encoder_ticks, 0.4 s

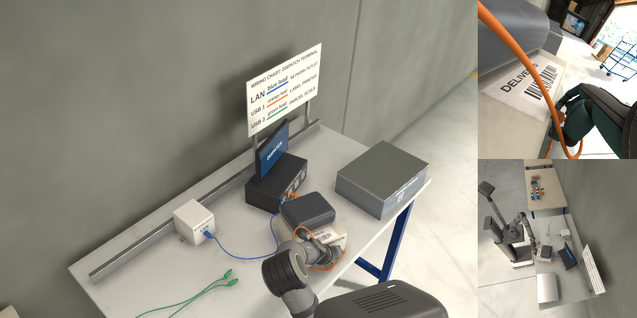R joints -10 38 -57 123 -18 12 107, 330 -348 33, 30 -15 -94, -46 -89 0, 5, tips 9 27 91, 16 51 93, 5 38 52. Torso joints 554. Base. Camera -115 450 1219, 56 -52 -64, -70 -71 -4
1929,2483,1400,3443,1847,2183,3268,5,9,27,91,16,51,93,5,38,52,554,0,0,2048

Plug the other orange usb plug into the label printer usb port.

1940,2493,1416,3418,1856,2199,3272,0,17,52,74,21,26,73,5,38,52,554,0,0,2048
